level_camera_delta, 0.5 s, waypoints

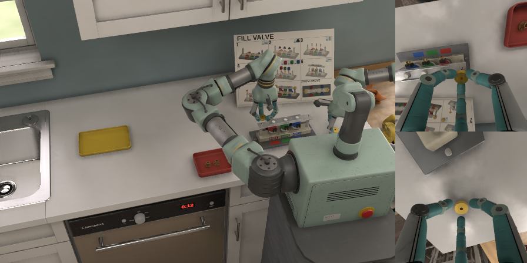R 524 1290 1368, 0 100 0, 67 0 74, 37, tips 0 -27 146, 23 13 147, -23 13 147. L 222 1178 1323, 0 100 -1, -81 0 -59, 21, tips 0 19 146, 16 -9 146, -16 -9 147. Base. Camera 1312, -1 69 73, 100 2 0

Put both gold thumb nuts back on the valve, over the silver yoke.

R500504501500500500490t500504500i495497500m504497500 L499502500500498500485t500488495i488510493m514510492 B500500500
